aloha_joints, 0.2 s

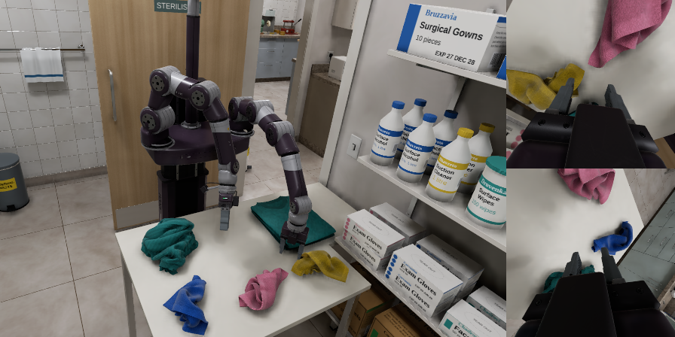R joints -35 16 68 79 -84 27 58, 422 -62 991, 44 -24 -87, 72 -49 50, 40. L joints -4 74 12 55 0 38 -47, 568 157 900, -1 0 -100, -78 -62 0, 60. Torso joints 876. Base. Camera 1309 -578 1815, -72 50 -48, 52 85 10
[-0.066, 1.299, 0.215, 0.964, -0.005, 0.668, -0.829, 0.64, -0.603, 0.274, 1.193, 1.373, -1.474, 0.466, 1.019, 0.42, 0.876, 0.000, 0.000, 0.000]

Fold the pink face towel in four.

[-0.072, 1.312, 0.211, 0.950, -0.005, 0.673, -0.939, 0.64, -0.623, 0.325, 1.253, 1.264, -1.610, 0.500, 1.030, 0.42, 0.876, 0.000, 0.000, 0.000]
